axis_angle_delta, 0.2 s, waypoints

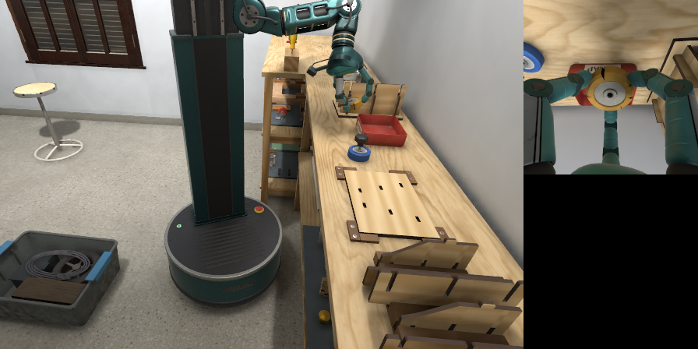R 270 349 918, 16 32 -94, -57 80 17, 50, tips 0 -34 152, 28 16 151, -29 17 152. Base. Camera 1006 -196 1244, -78 28 -56, 33 95 3

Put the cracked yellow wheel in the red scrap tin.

position: 1.6 2.2 -0.1; rotation: -0.54 -0.01 0.84 19.0; gripper: 3.5; thumb: 0.0 3.6 -1.8; index: -4.6 -2.0 -3.1; middle: 4.7 -2.4 -3.4
base: 0.0 0.0 0.0
